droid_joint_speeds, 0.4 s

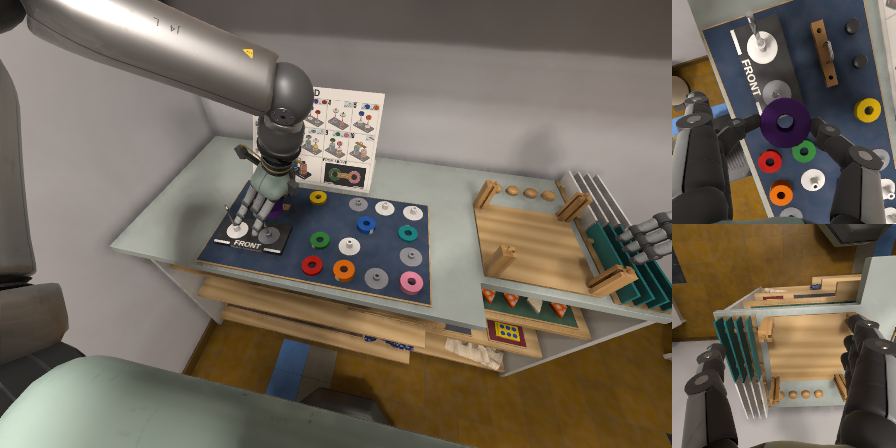R joints -20 129 12 96 -73 35 23, 472 -505 240, 0 0 -100, 0 100 0, 126, tips 0 -75 145, 23 74 147, 0 74 147, -23 74 147. L joints 130 25 -133 114 -72 13 -36, 517 251 157, 13 32 -94, 93 -38 0, 49, tips 0 36 145, 23 -85 142, 0 -31 146, -23 -79 144. Torso joints 673. Base. Head 12 50. Camera 130 14 596, 63 13 -77, 20 -98 0

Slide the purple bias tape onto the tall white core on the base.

[0.00, 0.00, 0.00, 0.00, 0.00, 0.00, -0.01, 0.00, 0.000, 0.000, 0.000, 0.000, 0.000, 0.000, 0.000, 0.000, 0.000, 0.000, 0.000, 0.000, 0.12, 0.50, -0.24, -0.05, -0.09, -0.14, -0.40, 0.72, 0.000, 0.000, 0.000, 0.000, 0.000, 0.000, 0.000, 0.000, 0.000, 0.000, 0.000, 0.000, -0.002, 0.000, 0.000, 0.000, 0.00, 0.00]
